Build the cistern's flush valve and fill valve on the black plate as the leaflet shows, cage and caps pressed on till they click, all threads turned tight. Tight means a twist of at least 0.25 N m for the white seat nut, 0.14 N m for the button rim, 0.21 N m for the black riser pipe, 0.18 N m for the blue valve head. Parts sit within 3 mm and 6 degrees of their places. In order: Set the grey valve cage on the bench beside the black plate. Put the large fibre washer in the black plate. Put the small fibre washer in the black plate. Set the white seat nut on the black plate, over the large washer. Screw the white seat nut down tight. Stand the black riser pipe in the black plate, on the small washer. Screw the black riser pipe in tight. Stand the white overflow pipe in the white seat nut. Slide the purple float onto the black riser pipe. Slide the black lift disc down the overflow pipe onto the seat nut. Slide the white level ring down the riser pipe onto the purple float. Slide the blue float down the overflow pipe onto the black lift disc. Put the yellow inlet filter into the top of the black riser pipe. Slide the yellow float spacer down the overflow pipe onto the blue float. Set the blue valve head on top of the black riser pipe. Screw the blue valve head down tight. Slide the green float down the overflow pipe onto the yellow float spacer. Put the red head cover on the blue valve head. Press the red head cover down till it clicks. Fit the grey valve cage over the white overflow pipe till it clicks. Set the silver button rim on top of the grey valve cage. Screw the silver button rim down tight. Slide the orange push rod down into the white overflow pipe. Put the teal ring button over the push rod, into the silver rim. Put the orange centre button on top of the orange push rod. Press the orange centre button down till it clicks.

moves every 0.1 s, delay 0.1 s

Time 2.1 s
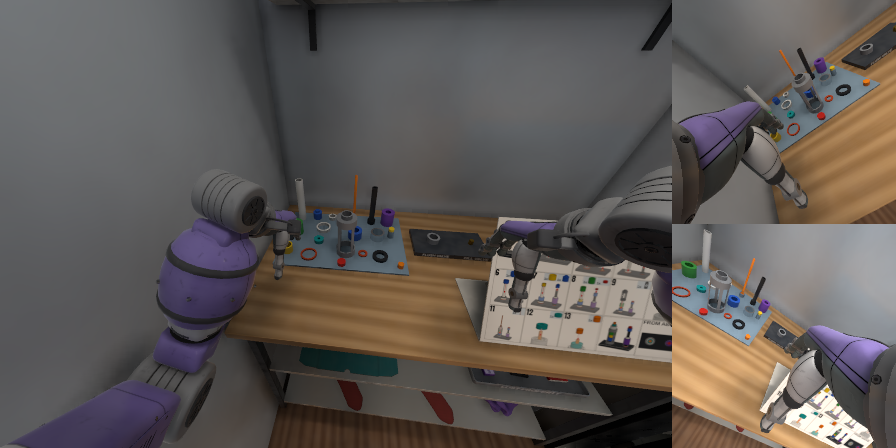C537 R569577315500600500515500599096t515488623i521606624m504606625r487607622e614563244 L472588339500600500485500401096t515512623i521394624m504394625r487393622e439597278 E509537

hold
R499501500
R496506499499499502500
R491515497497497505500
R485524494495496508500e496514492
R480532491494495510500e494520490
R474540487493495513500e492524485
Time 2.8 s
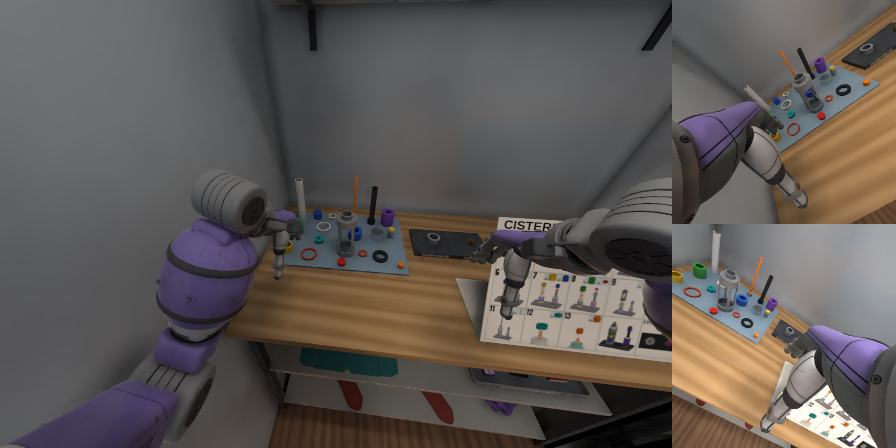C537 R566582314494600496511505599096t515488623i521606624m504606625r487607622e613566243 L472588339500600500485500401096t515512623i521394624m504394625r487393622e439597278 E509537

R470543483492495516500e492526481
R467545478491496519500e490527476
R465546473490497520500e489527472
R465542470490498521500e488525468
R466539468490500521500e487522465
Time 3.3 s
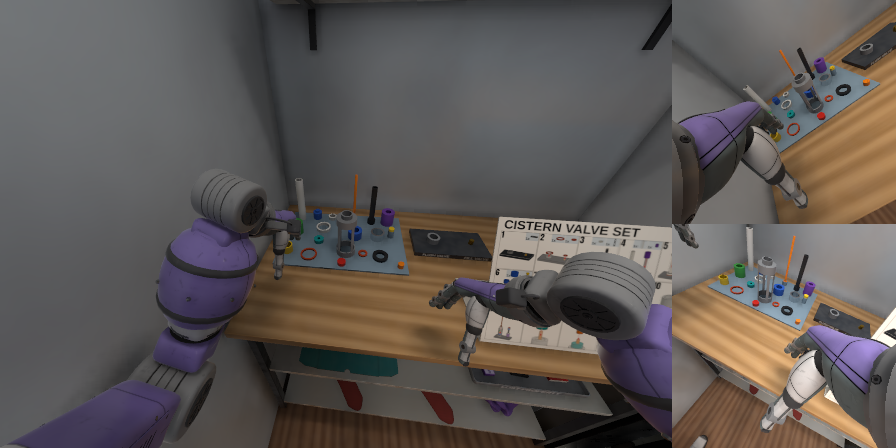C537 R549604303467592480500521598096t515488623i521606624m504606625r487607622e609579232 L472588339500600500485500401096t515512623i521394624m504394625r487393622e439597278 E509537

R469535468491502520500e487519464
R473529469491504518500e488515465
R477524471492505516500e489511468
R481518475493505514500e491507471
R487513481495504510500e492505477
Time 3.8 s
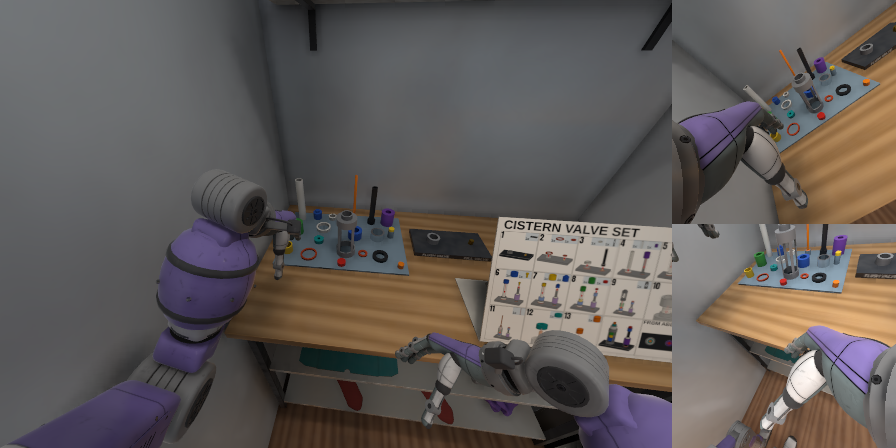C537 R533620287437571468494536593096t515488623i521606624m504606625r487607622e602588214 L472588339500600500485500401096t515512623i521394624m504394625r487393622e439597278 E509537

R491509486496503507500
R495504493498502504500
R498502498
hold
hold
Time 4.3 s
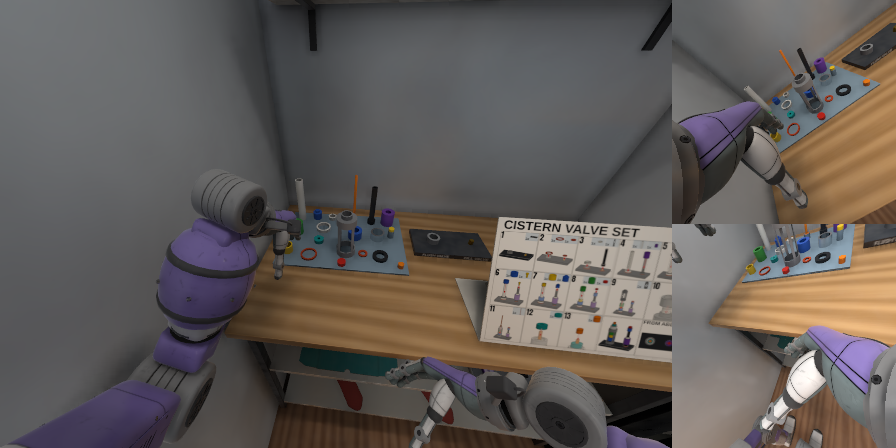C537 R528623280428562468494540591096t515488623i521606624m504606625r487607622e600590207 L472588339500600500485500401096t515512623i521394624m504394625r487393622e439597278 E509537

hold
R500501499499501500500
R500506498496504503500
R499515496491509507500e487509486
R498526492485516511500e476515476
R498536485480522514500e467516465
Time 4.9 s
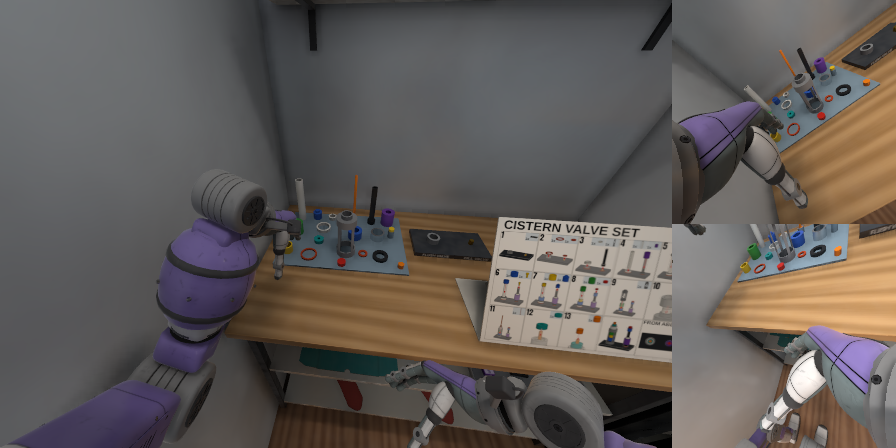C537 R528626280424557469497545589096t515488623i521606624m504606625r487607622e598591204 L472588339500600500485500401096t515512623i521394624m504394625r487393622e439597278 E509537

R501545476476527516500e461513457
R503552466472530516500e455507452
R504555455470531516500e453501450
R503553447470531514500e453494452
R503548443472529511500e457490456
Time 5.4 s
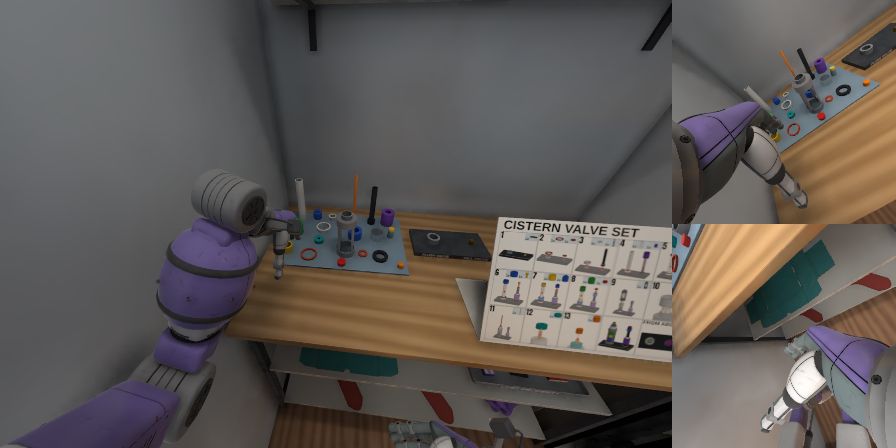C537 R527648267403523494515581557096t515488623i521606624m504606625r487607622e577597183 L472588339500600500485500401096t515512623i521394624m504394625r487393622e439597278 E509537

R502536449477524508500e465487466
R501526460483517505500e475489477
R500513477490509503500e486493488
hold
R500501499
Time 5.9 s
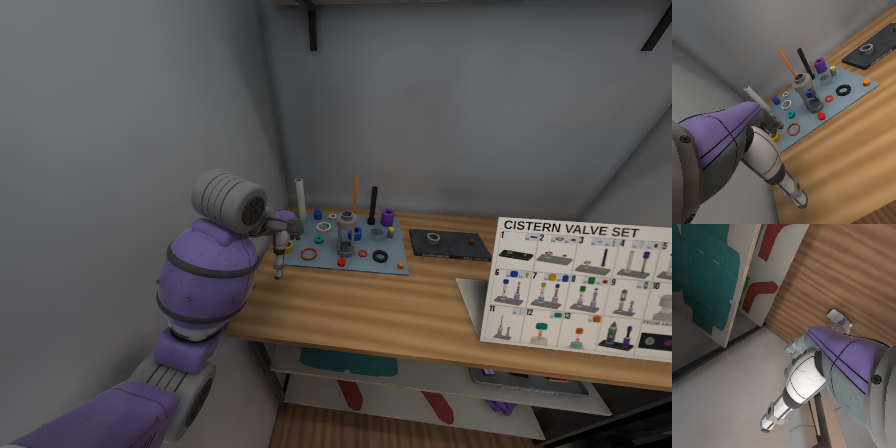C537 R528665245404512525517597516096t515488623i521606624m504606625r487607622e561591167 L472588339500600500485500401096t515512623i521394624m504394625r487393622e439597278 E509537

R500500501
hold
R500501500e505499500 L500502500
R500507498e520500501 L500510500499500500500e500509501
R500516497499500500500e534503504 L500520500e500519503
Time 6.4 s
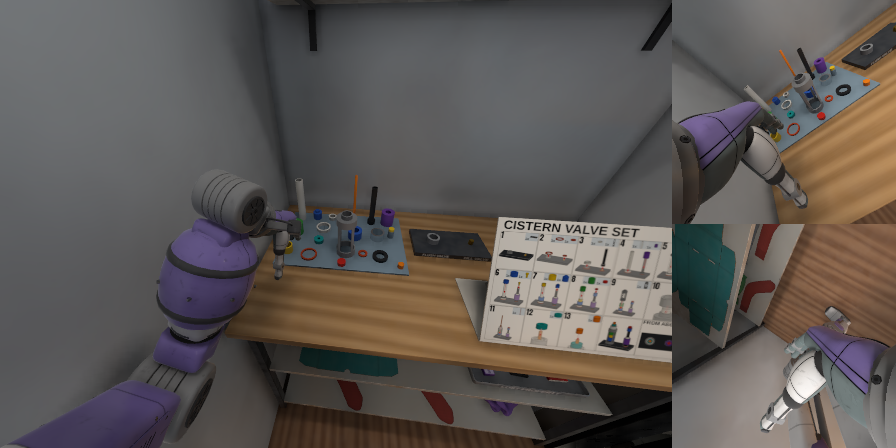C537 R528665245404512525517597516096t515488623i521606624m504606625r487607622e562591167 L472588339500600500485500401096t515512623i521394624m504394625r487393622e439597278 E509537

R500523497e538509508 L500526499e497526504
R500526500e534513512 L500526500500500500500e488524506
R500525501e528515513 L500524500e482520507
R500522502e524515512 L500520500e483517509
R498501498e494500498 L499500501
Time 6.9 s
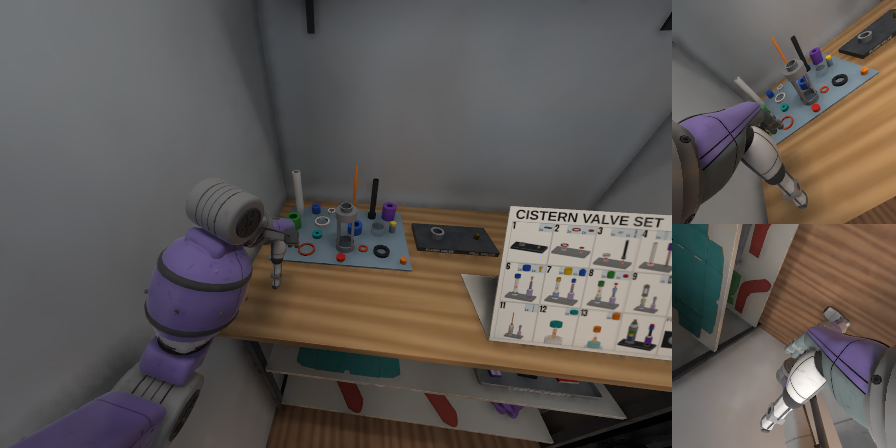C537 R527665240404512525516597516096t515488623i521606624m504606625r487607622e577585168 L471589335499600498485498401096t515512623i521394624m504394625r487393622e435597275 E509538

L500506500
hold
hold
R500500500
hold
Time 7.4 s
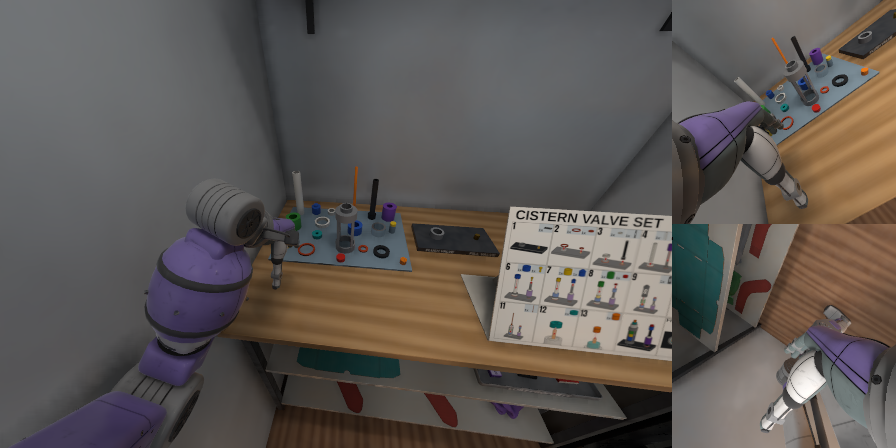C537 R527666239404512525516598515096t515488623i521606624m504606625r487607622e576586167 L472590335500600499485499401096t515512623i521394624m504394625r487393622e436597275 E509537

B501498499
B504494499
B507489498
B509485498
B511481497
B514477496
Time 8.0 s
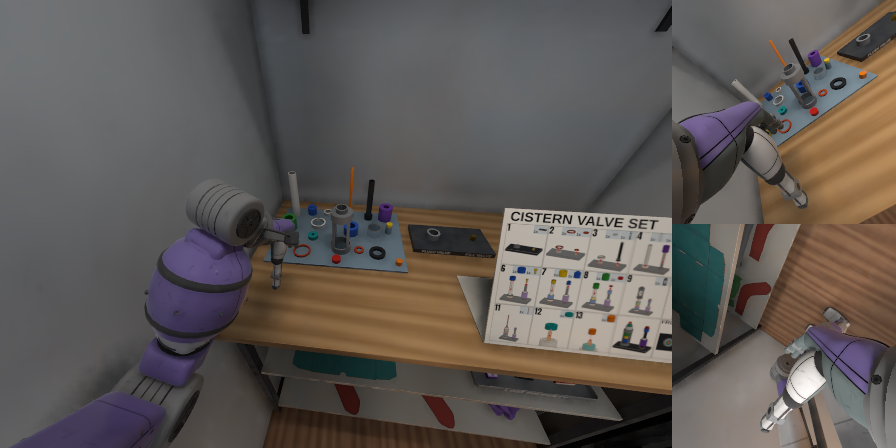C537 R528666239404512525517597515096t515488623i521606624m504606625r487607622e576586167 L472590335500600499485499401096t515512623i521394624m504394625r487393622e436597275 E509537

B516473495
B517471495
B519468494
B520466494
B522463494
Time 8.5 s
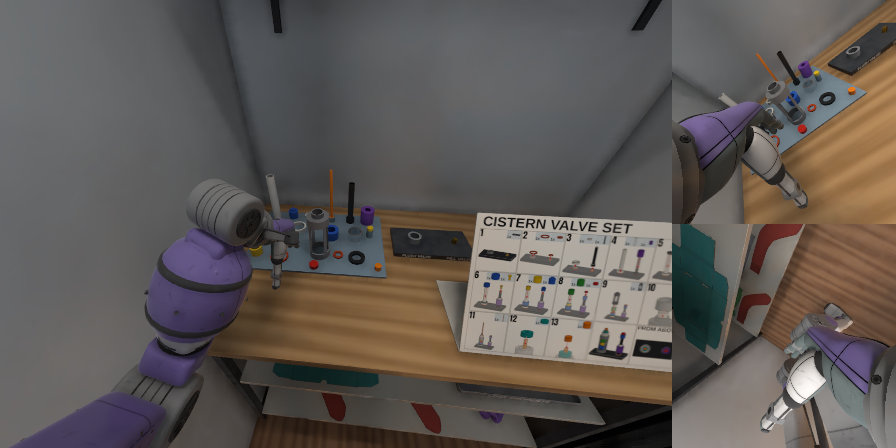C537 R527666239404512525517597515096t515488623i521606624m504606625r487607622e576586167 L472590335500600499485499401096t515512623i521394624m504394625r487393622e436597275 E509537

B523462494
B524461493
B524459493
B524460493
B524461493
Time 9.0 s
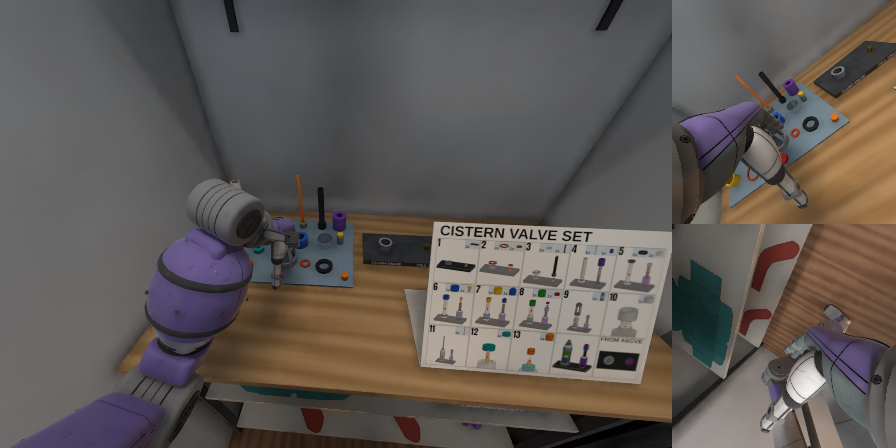C537 R528666239404513525517597515096t515488623i521606624m504606625r487607622e576586167 L472590335500600499485499401096t515512623i521394624m504394625r487393622e436597275 E509537

B523461493
B523461494
B522464494
B521465494
B519468494
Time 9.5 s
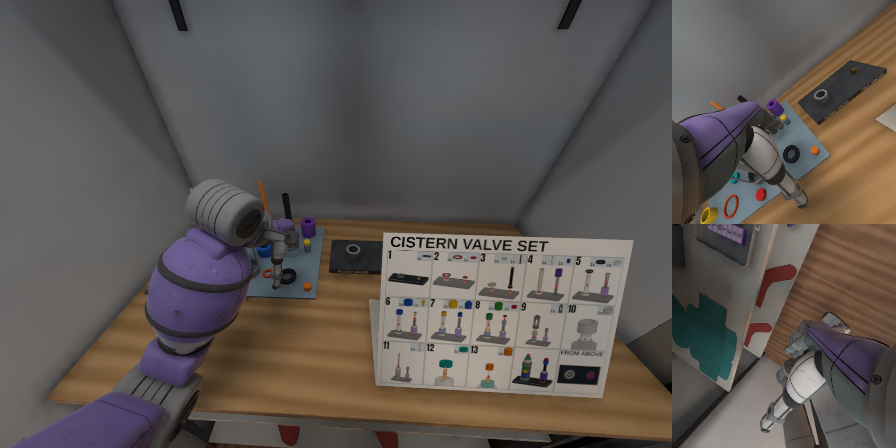C537 R527666239404512525517597515096t515488623i521606624m504606625r487607622e576586167 L472590335500600499485499401096t515512623i521394624m504394625r487393622e435597275 E509537

B517471495
B515474496
B513478496
B511482497
B509486497
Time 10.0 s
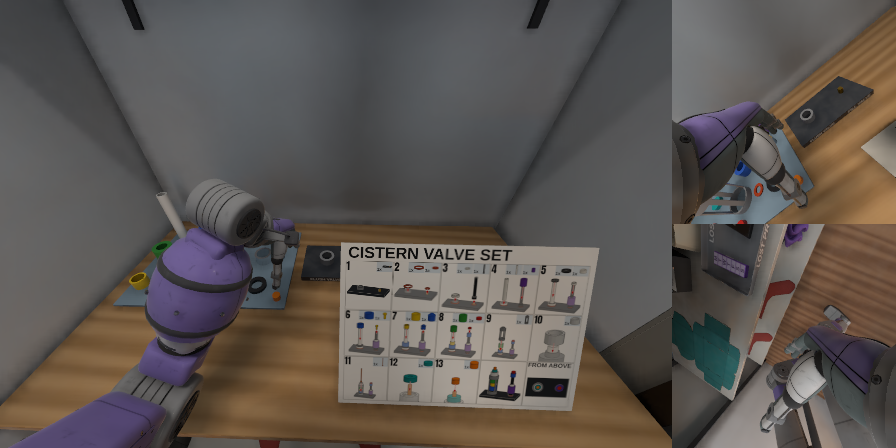C537 R527666239404512525516598515096t515488623i521606624m504606625r487607622e576586167 L472590335500600499485499401096t515512623i521394624m504394625r487393622e435597275 E509537

B507489498
B504493499
hold
hold
hold
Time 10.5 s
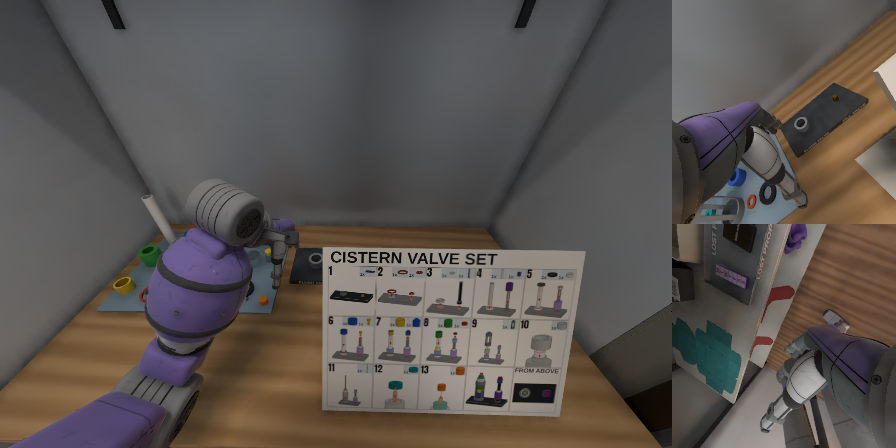C537 R527666239404512525516598515096t515488623i521606624m504606625r487607622e576586167 L472590335500600499485499401096t515512623i521394624m504394625r487393622e435597275 E509537

hold
hold
hold
Lr500504501
Li501500500m501500500r500524499
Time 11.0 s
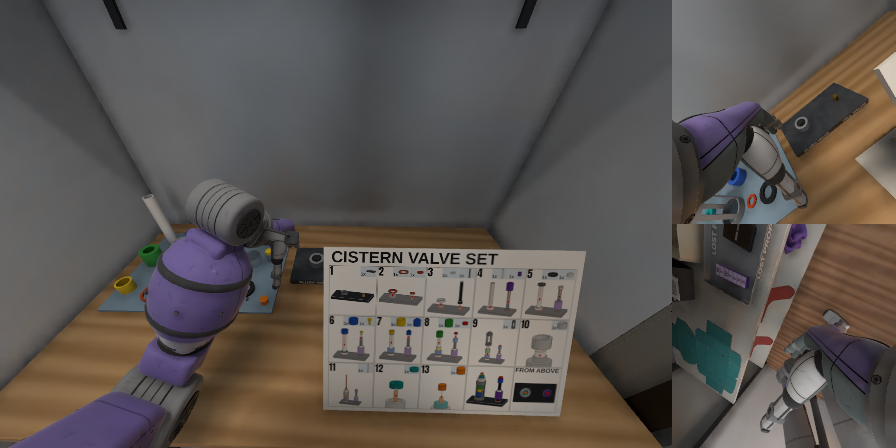C537 R527666239404512525517597515096t515488623i521606624m504606625r487607622e576586167 L472590335500600499485499401096t515512623i521394624m504394625r487393622e436597275 E509537

Li502500500m502500500r501558481
Lr502560455
Li502500500r503540449
hold
hold
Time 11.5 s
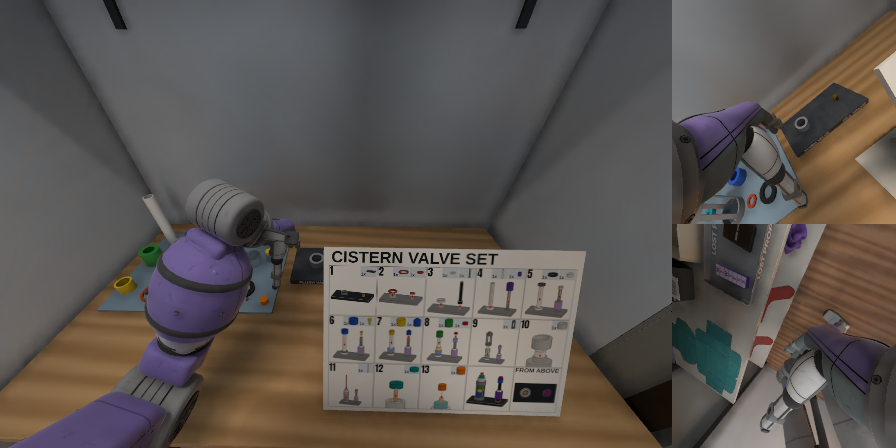C537 R528666239404512525517597515096t515488623i521606624m504606625r487607622e576586167 L472590335500600499485499401096t515512623i523395624m506394625r489459582e436597275 E509537

Lr500500495
L496499501t500496501i500507501m500504500r500499496
L486497503500499500500t500491501i500512501m500509500r500499497
L473495506500496500500t500489501i500514501m500512500
L461493508500492500500t500487500i500512500m500512500
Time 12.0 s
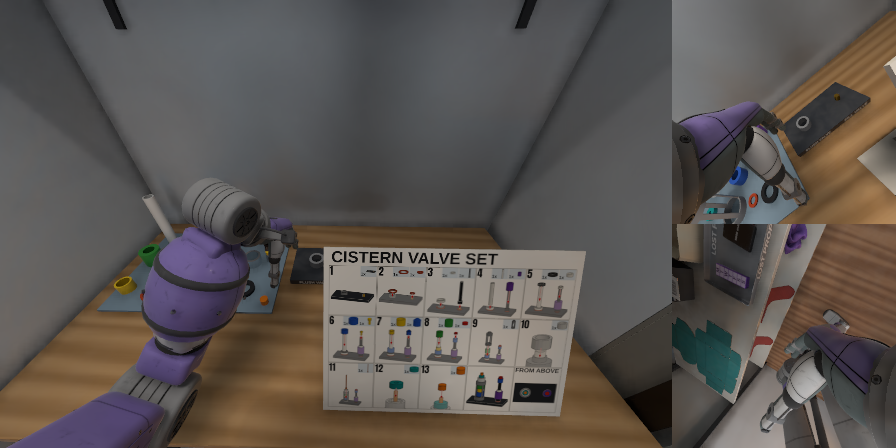C537 R527666239404512525517597515096t515488623i521606624m504606625r487607622e576586167 L469589335500600499485499401094t515508624i524402625m506398625r490460566e434597275 E509537

L454491510500488500500t500488500i500511500m500512500
L449489511500484500500t500487500i500511500m500512500
L446489512500482500500t500486500i500510500m500512500
L445489512501481501500t500494500i500505500m500510500
L445489512501481501500t500496500i500504500m500505500
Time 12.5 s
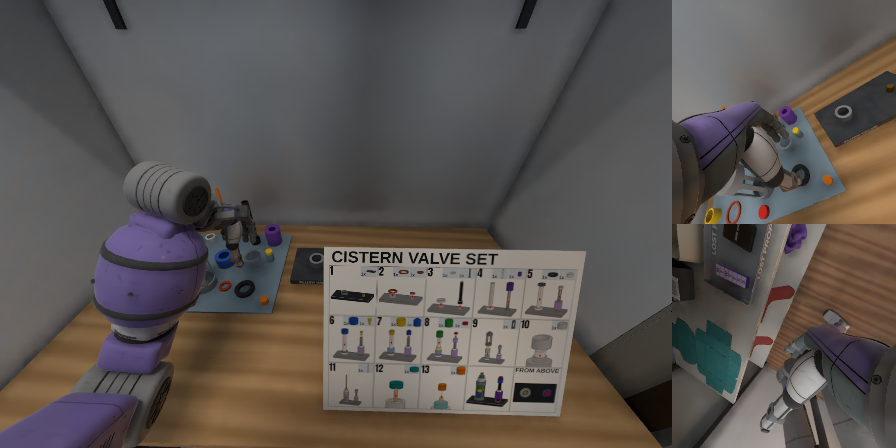C537 R528666239404512525517597515096t515488623i521606624m504606625r487607622e576586167 L446585340501600499508499400056t515489624i524420626m506417625r490460566e425594275 E509537

L446489512500482501500t500497500m500503500
L447489511500483500500t500494499i500505499m500502499
L452490510501485501500t500501500i500501500m501501500
L457492509501488501500t499500500i500499500
L468494507500493501500t500501500
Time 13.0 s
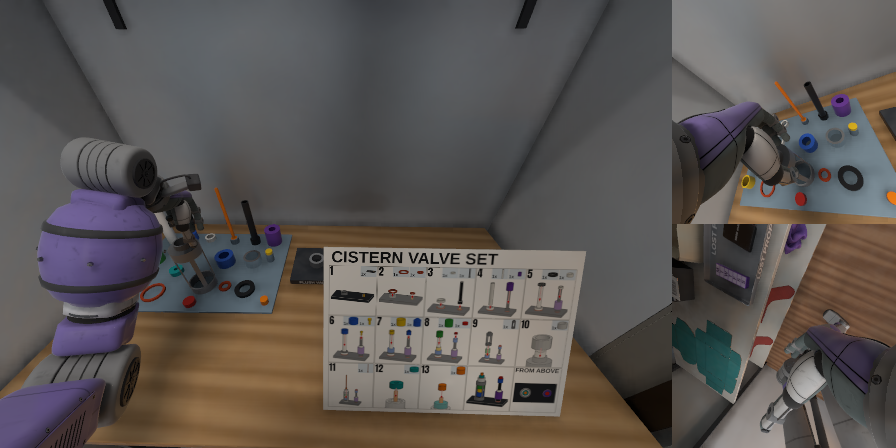C537 R528666239404512525517597515096t515488623i521606624m504606625r487607622e576586167 L418579346501600500538499408043t515482624i524425625m506423625r490460566e416587277 E509537

L477495505500496500500t500499500i500499500
L488497503
hold
hold
hold
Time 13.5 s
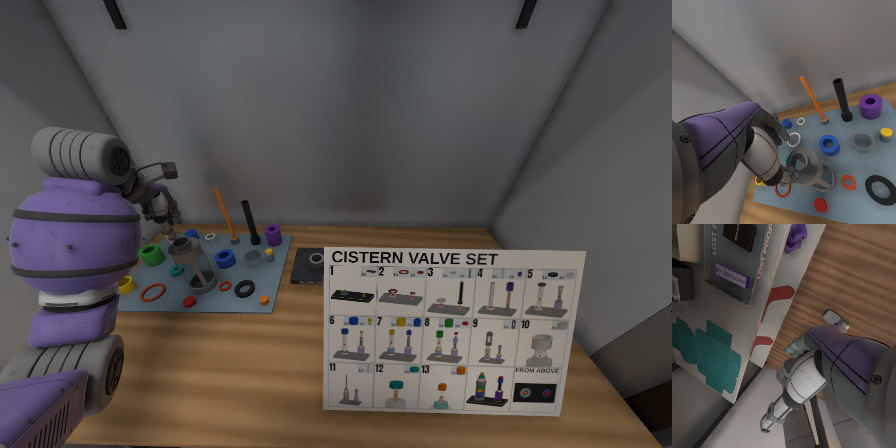C537 R528666239404512525517597515096t515488623i521606624m504606625r487607622e576586167 L408577349501600500545499411045t515483624i524423625m507423625r490460566e412584278 E509537

hold
L501508500
L501516500500500501500
L501521500
L501522499
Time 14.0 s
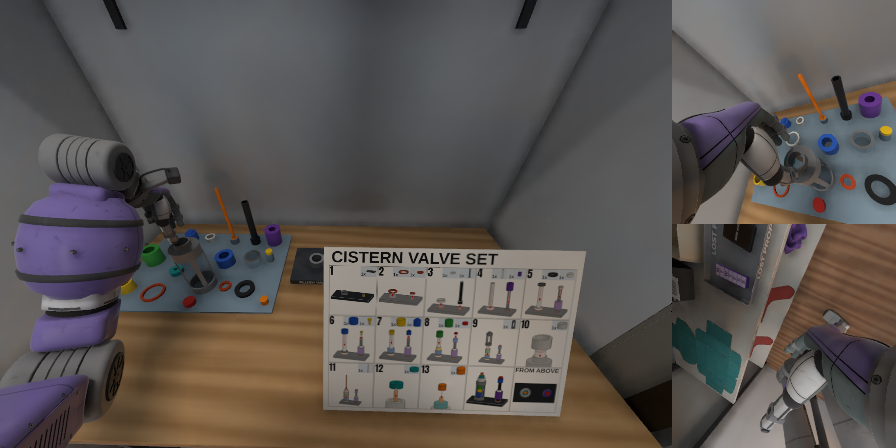C537 R527666239404512525517597515096t515488623i521606624m504606625r487607622e576586167 L408580349500600500545500411045t515483624i524423625m507423625r490460566e413586276 E509537

L501520499
L500514500
L500507500
L500503500
hold
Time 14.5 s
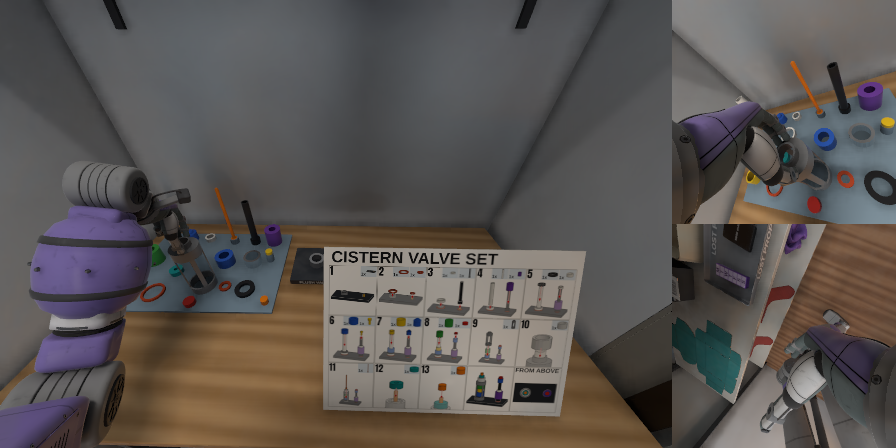C537 R527666239404512525517597515096t515488623i521606624m504606625r487607622e576586167 L408588349499600500545500411044t515483624i524423625m507424625r490460566e414590272 E509537

Lm499500501
Lt500497500i500503500m499502501
Lt500500501i500505500m500504500
Li500505500m500505500
Li500500499
Li500499500m500504501
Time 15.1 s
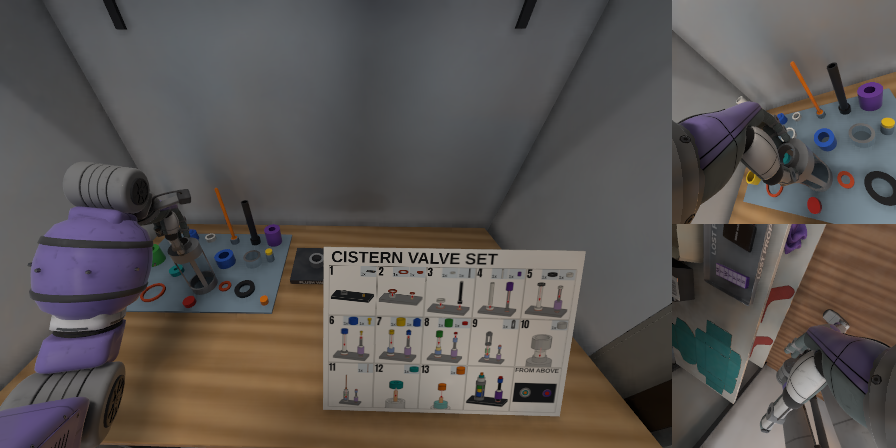C537 R527666239404512525517597515096t515488623i521606624m504606625r487607622e576586167 L408588349499600501545501411043t515484625i524426626m506426625r490460566e414590272 E509537

Lt500498499m500504500
Lm500504500
Lm500505500
hold
Lm500505500
Lm500505500
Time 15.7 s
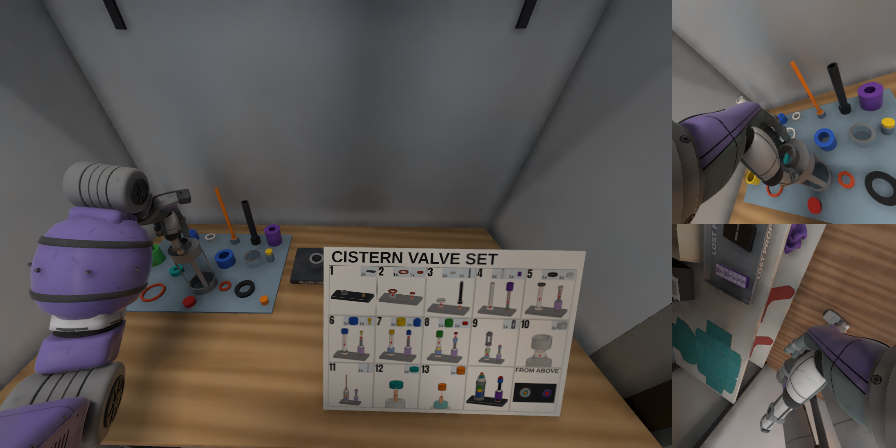C537 R527666239404512525517597515096t515488623i521606624m504606625r487607622e576586167 L408588349499600501545501411042t515484624i524425626m506430625r490460566e414590272 E509537

Lm500505500
Lm500505500
hold
Lt500497500i500502500m500501500
Lt501489499i499505499m500503499r500500499
Lt501480497i499509498m499506497r500500497
Lt502475495i499511498m499509497
Lr500500497
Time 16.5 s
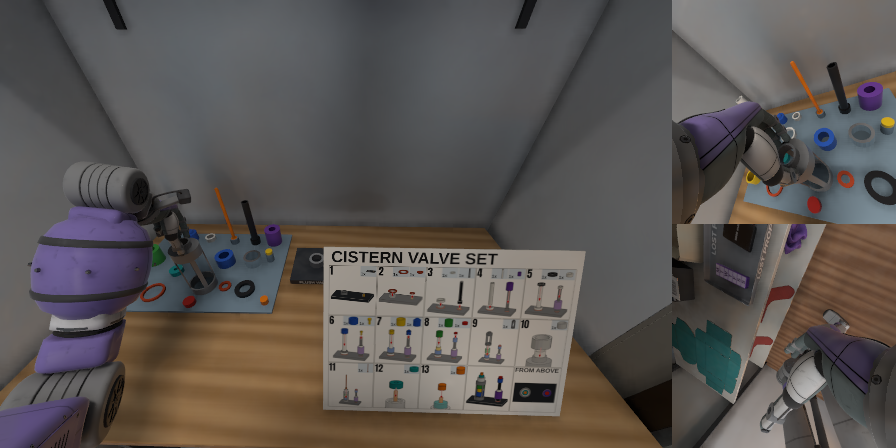C537 R527666239404512525517597515096t515488623i521606624m504606625r487607622e576586167 L408588349499600500545500411039t515484624i524426625m506434625r490460565e414590272 E509537

Lm500509497r500500497
hold
Lr500500497
hold
L500500501r500499497
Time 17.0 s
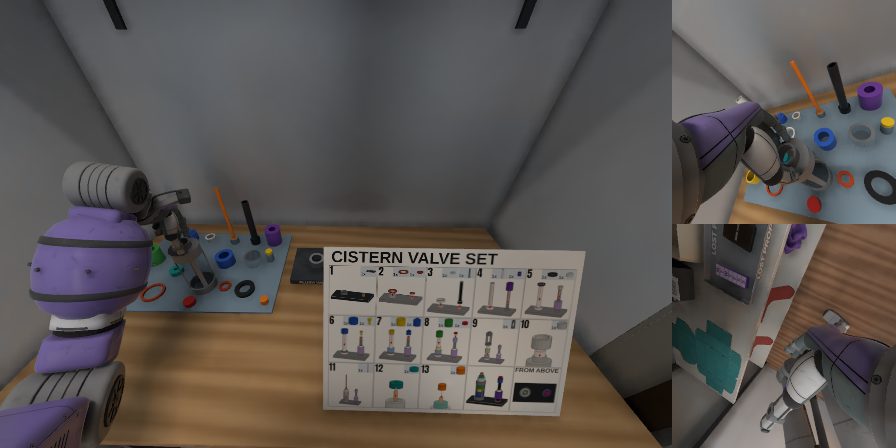C537 R527666239404512525517597515096t515488623i521606624m504606625r487607622e576586167 L408588349500600500545500411039t515484625i524426626m506434625r490460560e414590272 E509537

L503489502
L507478506
L519473514500501500500r500499498
L532476523500502500500
L541480530500503500500
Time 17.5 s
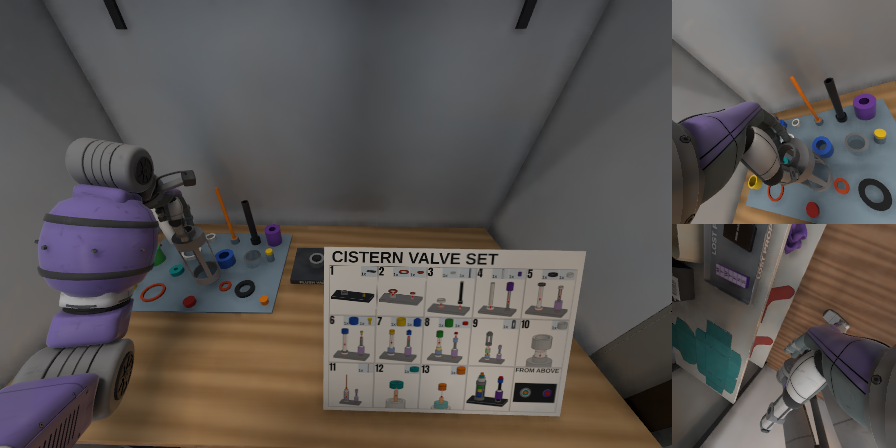C537 R528666239404512525517597515096t515488623i521606624m504606625r487607622e576586167 L414580353500600500544500410039t515484625i524426626m506434625r490458557e415586278 E509537

L544483532500503500500
L546484534501503500500
L547484534501503500500
L546484534501504500500
L545484533500504500500
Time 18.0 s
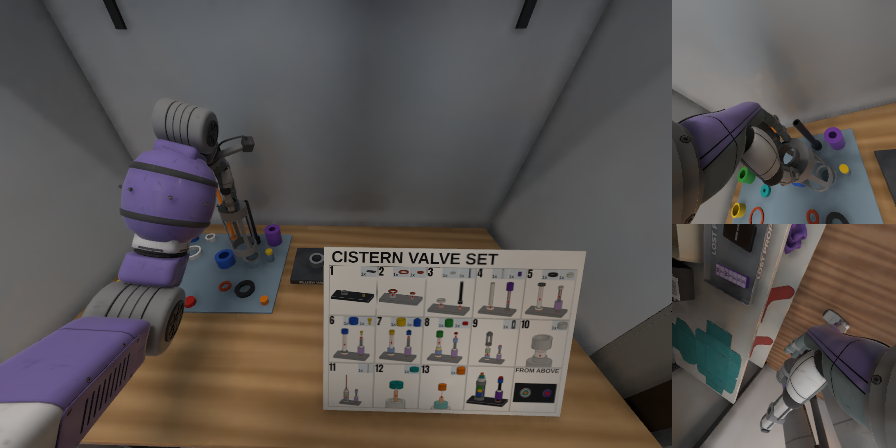C537 R527666239404512525517597515096t515488623i521606624m504606625r487607622e576586167 L436571369499600500540500408039t515484625i524426626m506434625r490458556e429576294 E509537

L546484534500504500500
L546486534501504500500
L547492534501503499500
L545501532501503499500
L541517530501503500500
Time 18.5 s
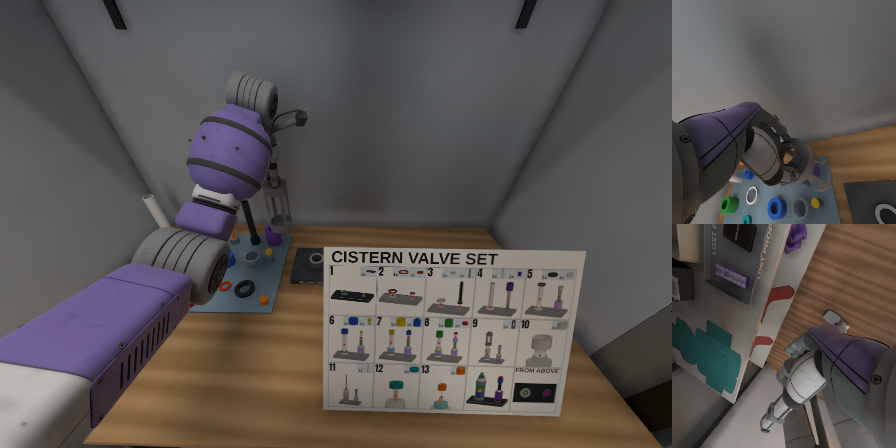C537 R528666239404512525517597515096t515488623i521606624m504606625r487607622e576586167 L463565389500600499533500406039t515484625i524426626m506434625r490458556e450557306 E509537

L533533524501503500500
L522544517501503499500
L511545509501503499500
L503540503
L501529500
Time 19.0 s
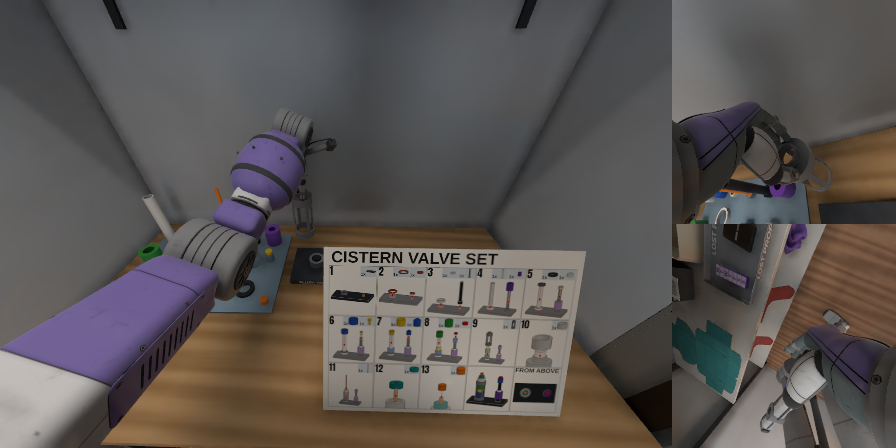C537 R527666239404512525517597515096t515488623i521606624m504606625r487607622e576586167 L473583396499600500529500404039t515484625i524426626m506434625r490458556e456558306 E509537

L500516500
L500507500
hold
hold
hold
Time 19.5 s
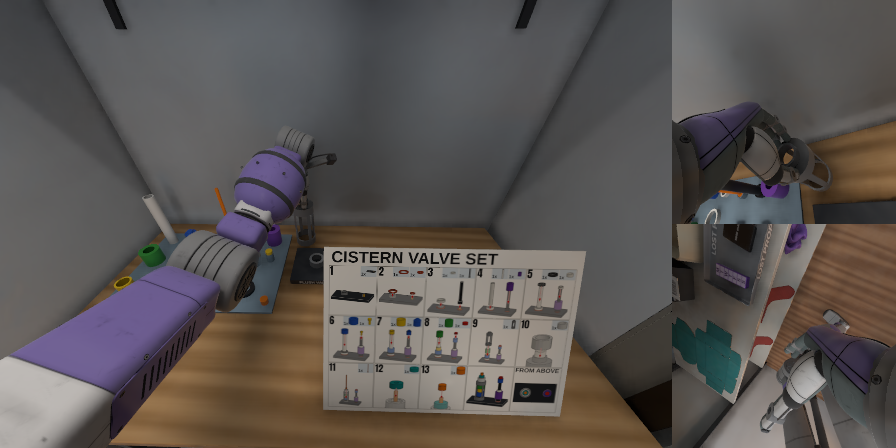C537 R528666239404512525517597515096t515488623i521606624m504606625r487607622e576586167 L473589396500600500529500404039t515484625i524426626m506434625r490458556e456562304 E509537

hold
L500502500
L500504500
L500504500
L500504500
L500504500
L500500500
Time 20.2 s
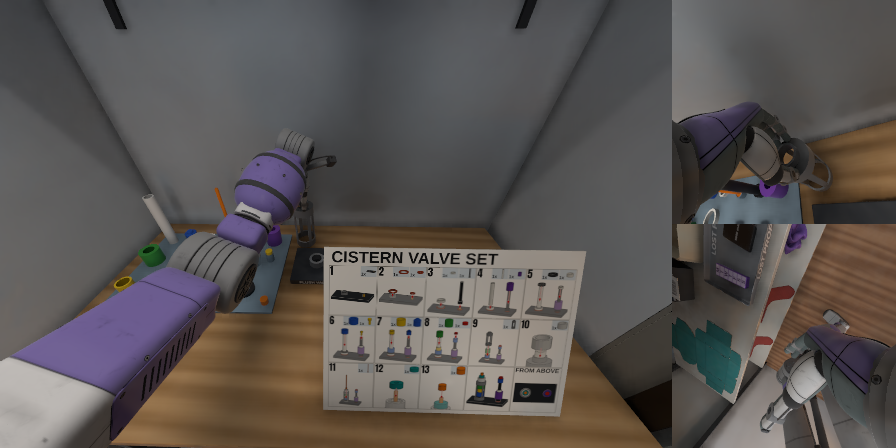C537 R528666239404512525517597515096t515488623i521606624m504606625r487607622e576586167 L473590397500600500529501404039t515483625i524426626m506434625r490458556e456563304 E509537

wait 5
Lr500499500
Lt501479496i499510498m500506498r500499501
L500500500500501500500t500489498i499504499m500498499r500501504
L500500500500502500500t500498499i499498499m500490500r500501505
Lt500501500i499497500m500488501r500503507
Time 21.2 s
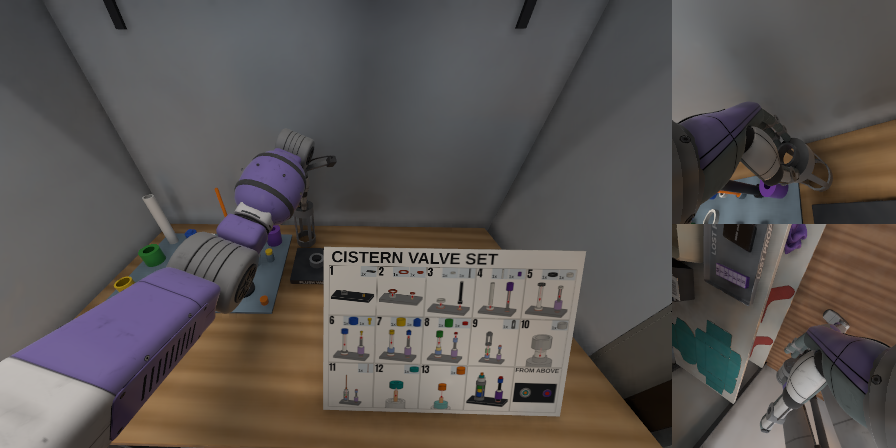C537 R527666239404512525517597515096t515488623i521606624m504606625r487607622e576586167 L473590396500600500528500404039t515483624i524425626m506432625r490458558e456563304 E509537

L499500500500501500500i500498500m500489501r500502507
L500500500500501500500i500498500m500492501r500501505
Li500499500m500494500
hold
Li500501500m500498500
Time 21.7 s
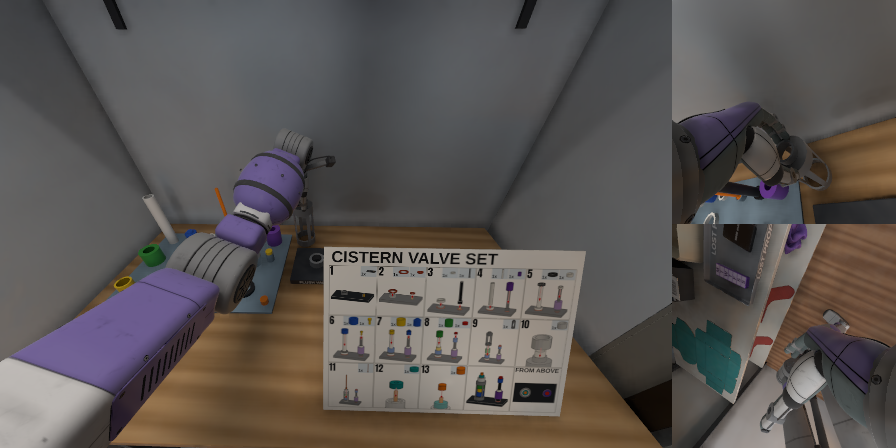C537 R528666239404512525517597515096t515488623i521606624m504606625r487607622e576586167 L473590397500600500526500403049t515484625i524421625m506419625r490460566e456563304 E509537

hold
L499499500m500503500
L497491499
L494483497m500503500
L487482492500495500500
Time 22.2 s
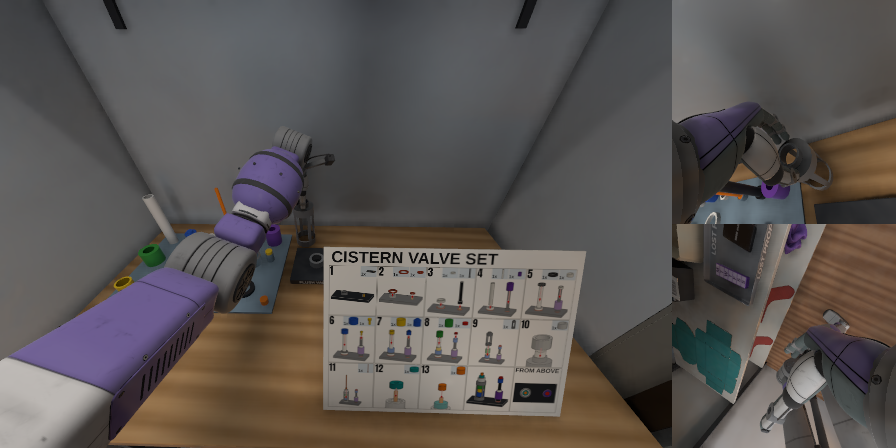C537 R528666239404512525517597515096t515488623i521606624m504606625r487607622e576586167 L472588396500600500526500403048t515484625i524422625m506421625r490460566e455563304 E509537

L480487487499489500500
L476493485499489500500
L479495486500492500500
L486499492
hold
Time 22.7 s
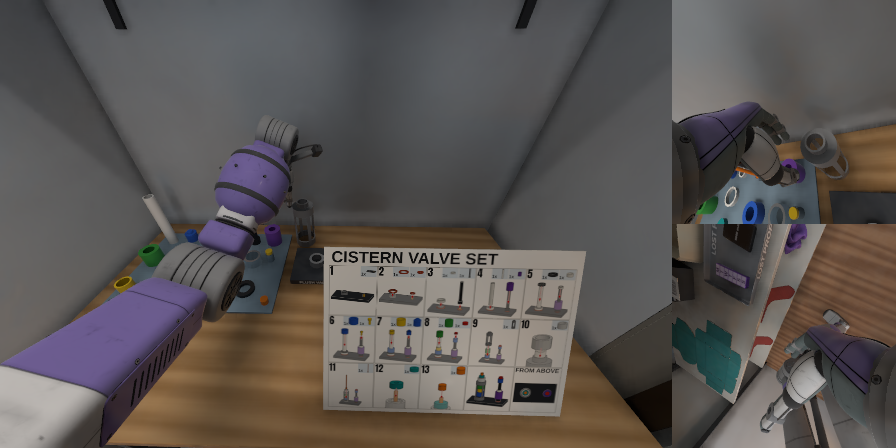C537 R528666239404512525517597515096t515488623i521606624m504606625r487607622e576586167 L463582390500600501539501408048t515484625i524422625m506422625r490460566e450566303 E509537

hold
hold
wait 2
Lt500503501i499496501m500505498
Lt500511501i497487501m499518489
Lt500521500i495478500m499530471
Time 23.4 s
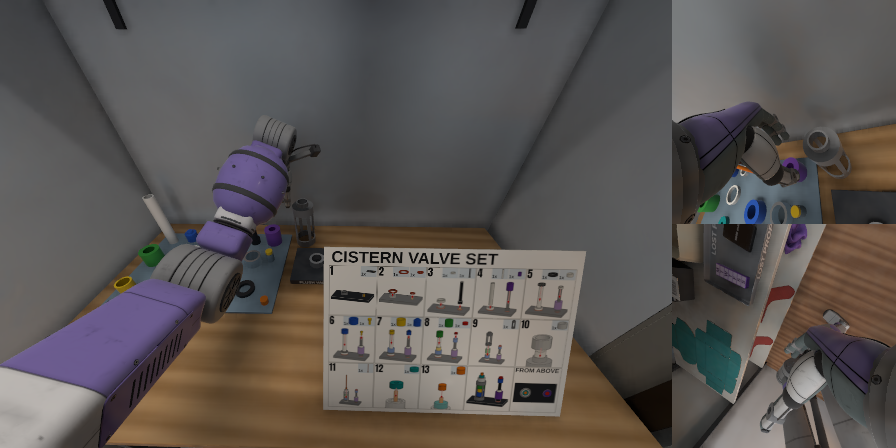C537 R528666239404512525517597515096t515488623i521606624m504606625r487607622e576586167 L462583390500600500539500408049t515486625i523420626m506424624r490460566e450567303 E509537

Lt500523498i494477498m500529456
Lt500518497i494485497m501516462
Lm501505481
Lm500501494
Lm500500497
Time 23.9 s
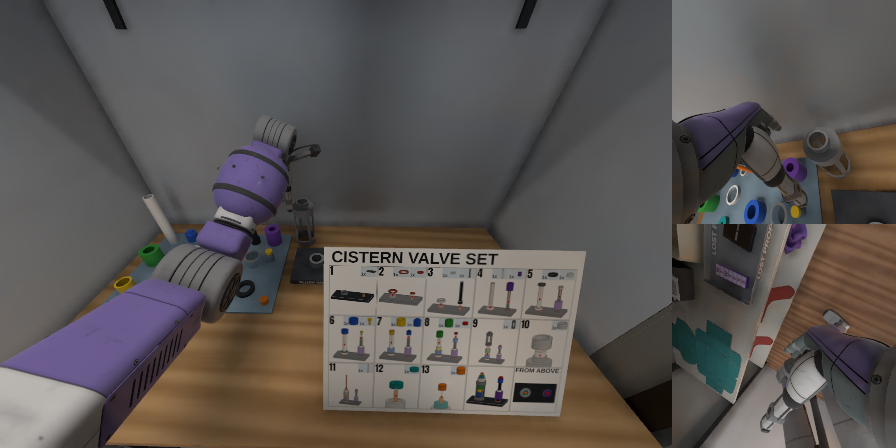C537 R528666239404512525517597515096t515488623i521606624m504606625r487607622e576586167 L462583390500600500539500408071t515512623i515395624m506456577r490460566e450567303 E509537

L500498499t500492502i500502501
L498488498t500486502i500508502
L494480497500499500500t500485500i500511502
L482486490500495500500t500488496i500512501
L469499481500490500500t500491491
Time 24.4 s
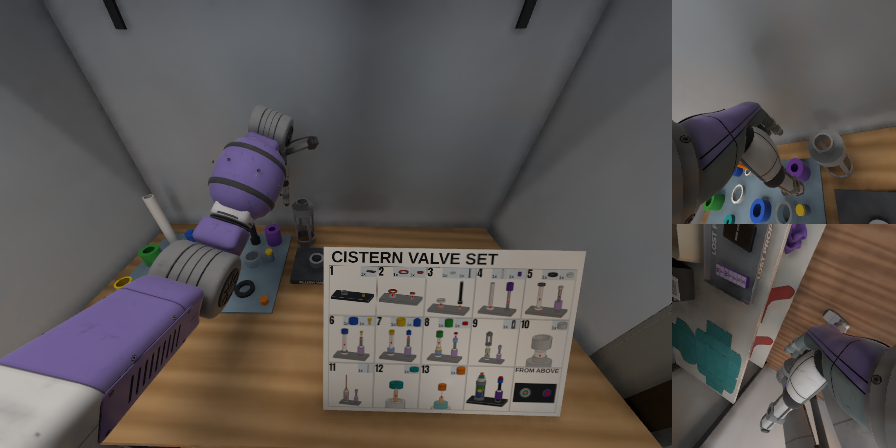C537 R527666239404512525517597515096t515488623i521606624m504606625r487607622e576586167 L460577389500600500540500409052t515498624i515406627m506456574r490460566e449565303 E509537

L461513476499486500500t501488484
L458520474499484500500t501491486i500505491
L458524474499483500500t501489490i500508486
L458525474500482500500t501489496i501510483
L458525474500481501500t501489499i501509489
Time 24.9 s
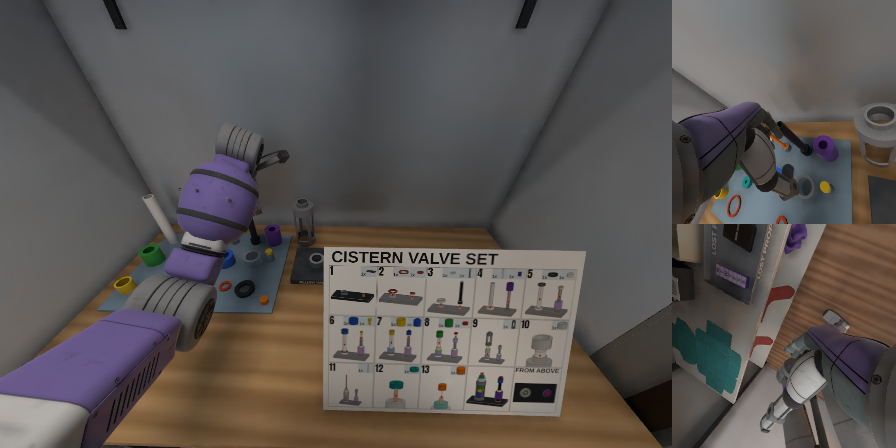C537 R527666239404512525517597515096t515488623i521606624m504606625r487607622e576586167 L440585376500600500563500422030t517482607i515418616m506456574r490460566e439576297 E509537

L460523475499481501500t501490500i501510495
L461523476499481500500i501510499
L461523476499481500500i501511500
L460524475500481500500i501506500e483513481
L460523475500481501500t500504500i501505500e483512481
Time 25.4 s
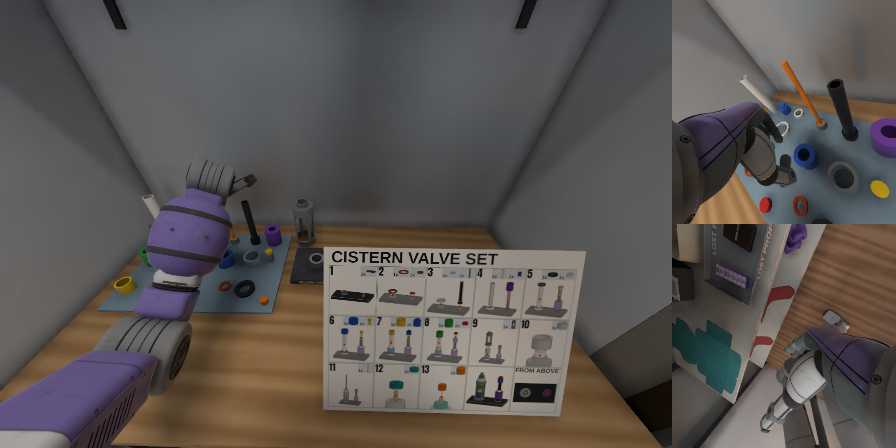C537 R528666239404512525517597515096t515488623i521606624m504606625r487607622e576586167 L419597363500600500585500448010t518470607i517433608m506456574r490460566e431586286 E509537

L459523474500481501500t500502499
L459524474499481500500t500499499i500502499
L458525474499482500500t500500499i500503499
L459524474500483500500t500496498i501506497m500500498r500500498
L463522476500485500500t500499500i500501500m500501500r500500499
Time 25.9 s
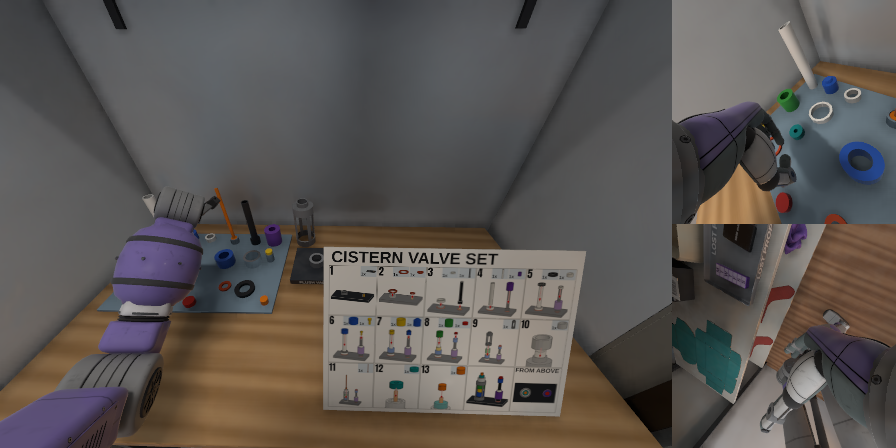C537 R528666239404512525517597515096t515488623i521606624m504606625r487607622e576586167 L398610350500600500598500479009t518471606i518437608m506456574r490460566e423592276 E509537

L466519479500488501500t500495499i500503498m500500499r500500499
L473515484499493501500t500500501i499497501m500500501r500500501
L481511488499496500500
L490506493500498500500t500502501
hold
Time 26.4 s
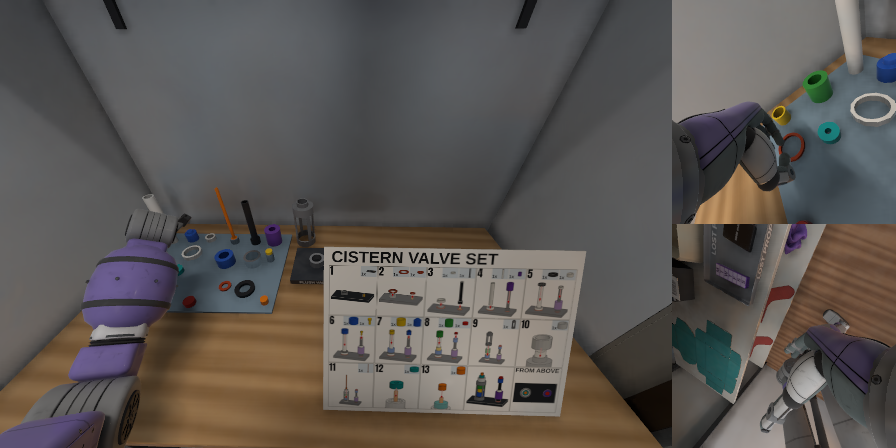C537 R528666239404512525517597515096t515488623i521606624m504606625r487607622e576586167 L384618340501600499600499495006t518468606i518437607m506457574r490460566e419595269 E509537

L500500500
hold
hold
L500508501
L500515501
L500520501
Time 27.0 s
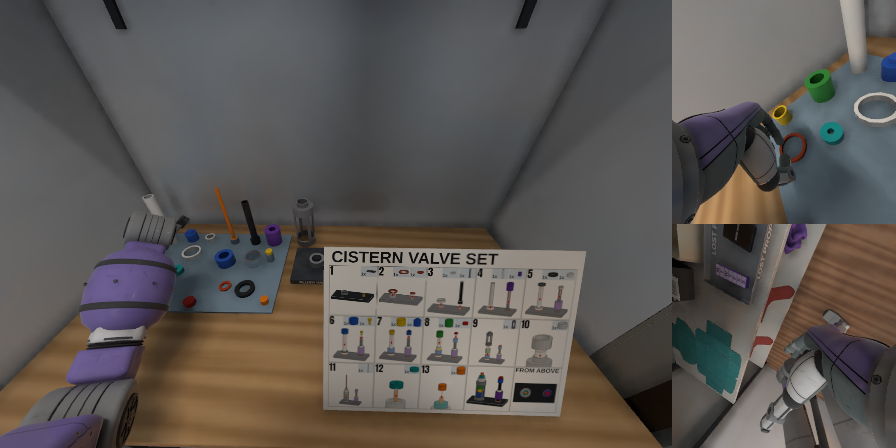C537 R528666239404512525517597515096t515488623i521606624m504606625r487607622e576586167 L383619340500600500600500495007t518469606i518437607m506457574r490460566e418595268 E509537

L500521501
L500519500
L500514500
L500507500
hold
